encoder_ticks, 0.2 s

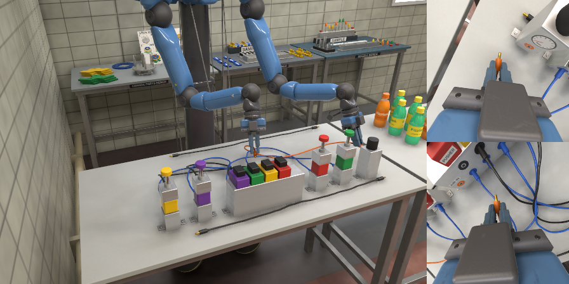R joints -35 16 95 -19 -93 58, 536 18 980, 42 -10 -90, -43 -90 -10, 12. L joints 29 20 82 4 -77 -8, 585 480 942, 40 15 -90, 36 -93 0, 12. Torso joints 779. Base. Camera 1564 -520 1629, -83 30 -47, 35 94 -2
1647,2227,3129,1832,990,2711,12,2379,2272,2985,2090,1172,1954,12,779,0,0,2048

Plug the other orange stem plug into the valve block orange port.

1655,2260,3053,1870,1064,2619,0,2374,2269,2985,2124,1168,1874,1,779,0,0,2048
